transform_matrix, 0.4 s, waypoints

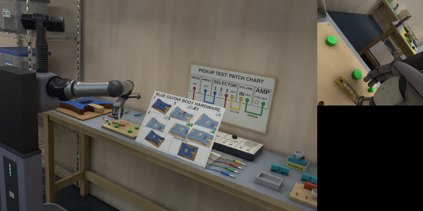R 348 -306 66, 0 0 -100, -100 -5 0, 28, tips 13 19 105, 20 59 105, 5 59 105, -8 34 56. Base. Camera -936 -1417 655, 80 52 -28, 56 -82 8
matrix: 0.049 -0.999 0.004 0.348 -0.999 -0.049 0.000 -0.306 0.001 -0.004 -1.000 0.066; gripper: 0.028; thumb: 0.013 0.019 0.105; index: 0.020 0.059 0.105; middle: 0.005 0.059 0.105; ring: -0.008 0.034 0.056
base: 0.000 0.000 0.000

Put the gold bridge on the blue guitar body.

matrix: 0.049 -0.999 0.000 0.348 -0.999 -0.049 0.003 -0.306 -0.003 0.000 -1.000 0.032; index: 0.020 0.060 0.105; middle: 0.005 0.060 0.105; ring: -0.008 0.034 0.055
base: 0.000 0.000 0.001
